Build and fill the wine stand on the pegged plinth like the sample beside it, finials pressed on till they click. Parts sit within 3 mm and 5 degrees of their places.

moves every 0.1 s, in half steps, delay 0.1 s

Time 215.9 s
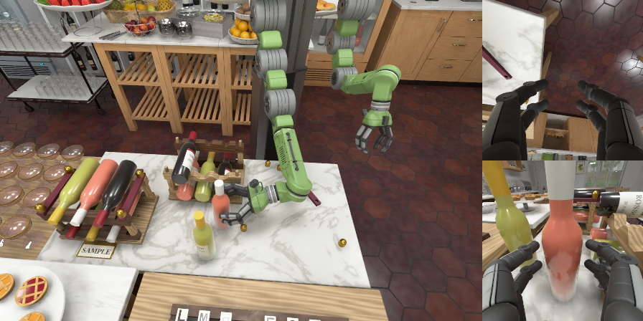C547 R484671363404524487487500599070t518457647i518543647m482544647r482457647e534620439 L624658418503592461599503514044t518530646i518470646m482470647r482531647e618636512

Rt500510499i500484498m500485498r500515498
R501496504t500502500i500498500m500498500r500502500
Rt500505500i500495500m500495500r500505500
Rt500505500i500501500m500500501r500499500
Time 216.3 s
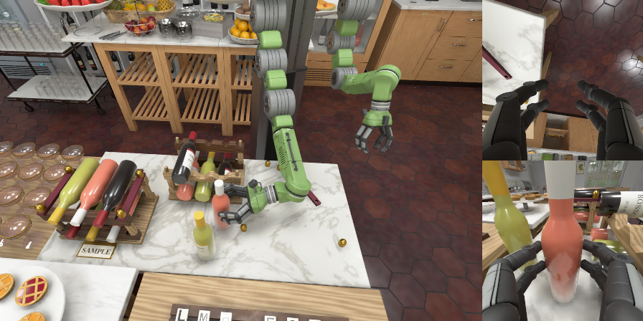C547 R483671363404524487487500599055t518464646i518535646m482536646r482465646e533620439 L624658418503592461599503514044t518530646i518470646m482470647r482531647e618636512

Rt500505500m500499500
Rt500501500i500497500m500497500r500503500
Rt500516496i500474494m500474493r500525494
Rt500531489i500455482m500455482r500544482
Rt500540483i500446472m500446472r500554472
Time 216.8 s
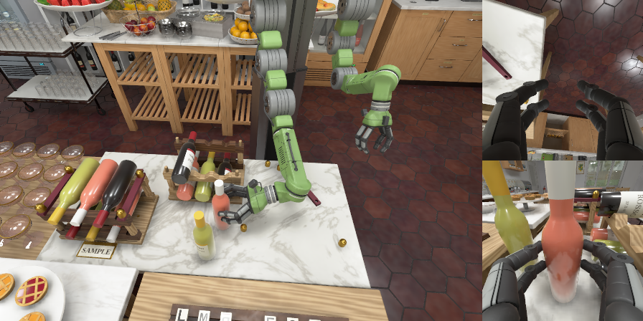C547 R483671363404524487487500599052t518466647i518534646m482535647r482466646e533620439 L624658418503592461599503514044t518530646i518470646m482470647r482531647e618636512

Rr500553472
Rt500538483r500552473
hold
hold
